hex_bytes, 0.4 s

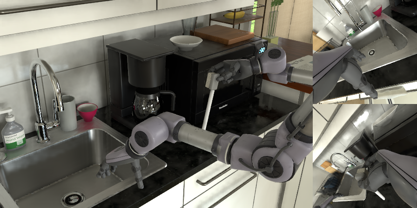R 208 449 1149, -77 29 -56, -55 14 83, 18, tips 15 23 124, 22 69 125, 5 44 71, -11 41 63, -27 39 56. L -93 651 840, 0 100 0, 82 0 -58, 96, tips 15 12 123, 26 -105 124, 5 -106 125, -16 -106 122, -40 -102 103. Base. Camera 725, 0 43 90, 100 0 0

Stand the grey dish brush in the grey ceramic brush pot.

9F57C08D063DAFB842F79800800800800800800800800800800800800800800800800800800800800800000800800800800800800800800800800800800800800800800800800
